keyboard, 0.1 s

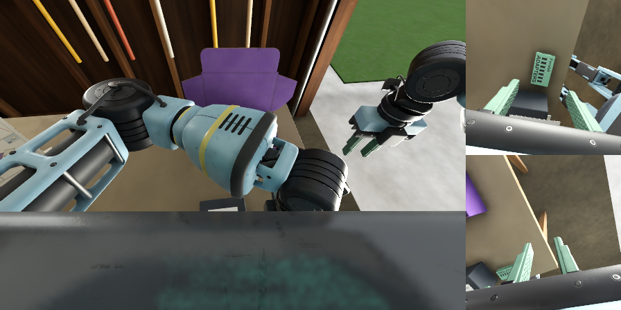R 309 367 261, -3 100 0, 100 3 -8, 36. L 105 424 103, 0 100 1, 7 1 -100, 78. Base. Head 0 56. Camera 1400, 0 83 56, 100 0 0

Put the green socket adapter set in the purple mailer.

L> a1 f21
